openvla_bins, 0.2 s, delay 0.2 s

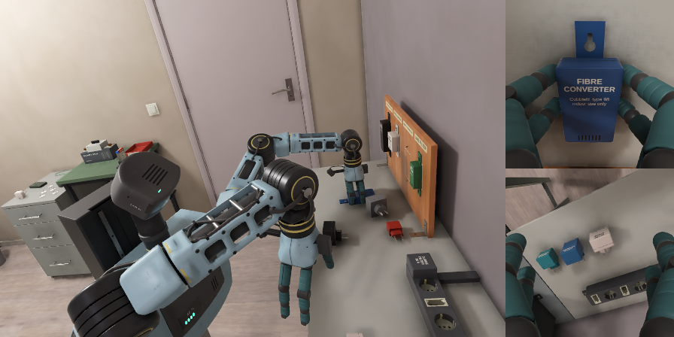R 104 217 583, 21 88 43, 50 -47 72, 112, tips 19 -66 131, 19 66 131, -19 66 131, -19 -66 131. L 381 101 1160, 22 88 43, 11 -46 88, 50, tips 19 33 131, 19 -33 131, -19 -33 131, -19 33 131. Base. Camera 688, -21 -88 -43

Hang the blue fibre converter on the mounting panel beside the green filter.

128 128 128 128 128 128 255 128 128 128 128 128 128 128 128 128 128 128 128 123 100 114 130 138 127 78 128 128 128 128 128 128 128 128 127 128 128 128 128 128 128
